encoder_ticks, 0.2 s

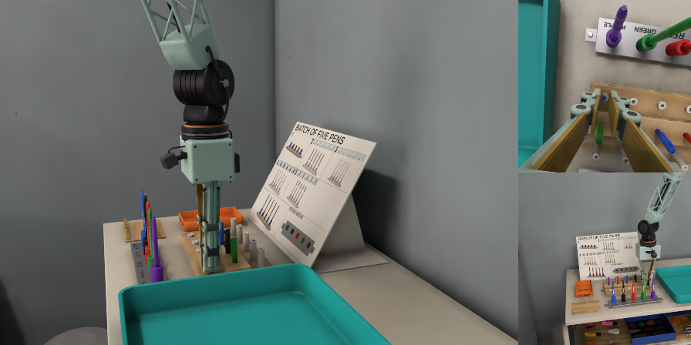R joints 54 47 108 -1 26 36, 467 -604 853, -1 0 -100, 100 1 -1, 15. Torso joints 152. Camera -449 -431 1223, 94 -28 -21, -29 -96 -1
2662,2577,3273,2041,2347,2455,15,152

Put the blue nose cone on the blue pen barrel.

2662,2576,3276,2042,2341,2455,15,152
